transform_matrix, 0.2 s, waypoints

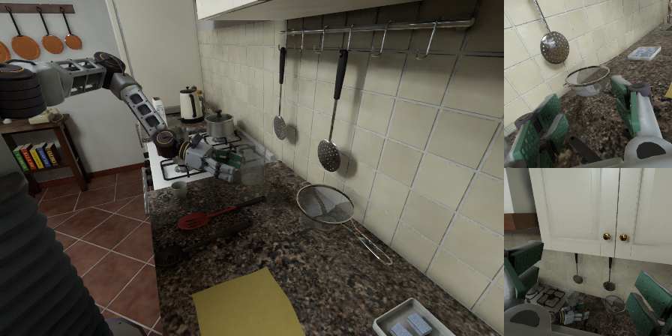R 372 81 734, 39 92 -7, 86 -39 -31, 112. L 505 501 177, 96 11 -27, 11 -99 0, 69. Camera 801 -90 535, -32 81 -48, 94 35 -3
right matrix: 0.316 0.864 0.392 0.372 -0.060 -0.394 0.917 0.081 0.947 -0.313 -0.073 0.734; gripper: 0.112
left matrix: 0.265 0.109 0.958 0.505 0.026 -0.994 0.106 0.501 0.964 -0.003 -0.267 0.177; gripper: 0.069

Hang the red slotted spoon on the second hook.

right matrix: 0.315 0.865 0.391 0.371 -0.061 -0.393 0.918 0.081 0.947 -0.312 -0.071 0.734
left matrix: 0.299 0.263 0.917 0.509 0.079 -0.965 0.251 0.507 0.951 -0.003 -0.310 0.150; gripper: 0.066
